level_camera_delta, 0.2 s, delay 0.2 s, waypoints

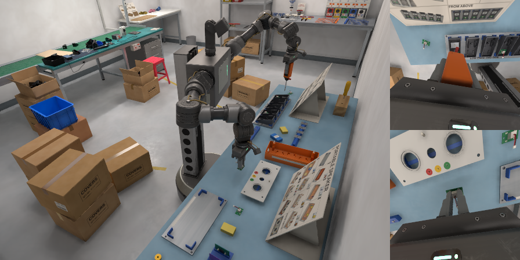R 174 826 869, 0 100 -1, -61 0 -79, 12. L 621 687 1650, 0 100 0, -75 0 -66, 42. Base. Camera 931, -3 57 82, 100 6 0

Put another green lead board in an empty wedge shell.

R540498595501500500488 L499499500500500499490 B500500500
